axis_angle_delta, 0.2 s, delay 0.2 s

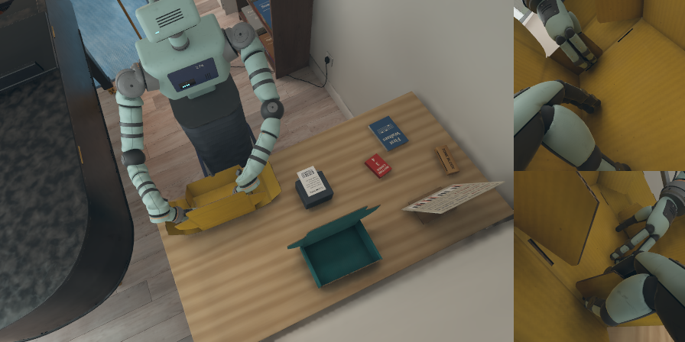R 571 -210 16, 18 0 -98, 8 100 2, 0, tips 15 37 102, 19 47 105, 4 47 105. L 575 -61 14, 1 -2 -100, -23 97 -2, 77, tips 11 3 102, 18 -86 105, 3 -87 105. Base. Camera 1002 30 1250, -40 5 -92, 36 93 -11

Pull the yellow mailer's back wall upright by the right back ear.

right position: 0.1 -0.1 -0.7; rotation: -0.34 0.88 -0.34 0.4; thumb: 0.6 2.3 -1.3; index: -0.3 -1.6 -0.8; middle: 0.0 -1.0 -0.5
left position: 0.2 0.2 -1.2; rotation: 0.65 0.75 -0.12 0.3; thumb: 0.0 0.0 0.1; index: 0.0 0.0 0.0; middle: -0.2 -0.1 0.1
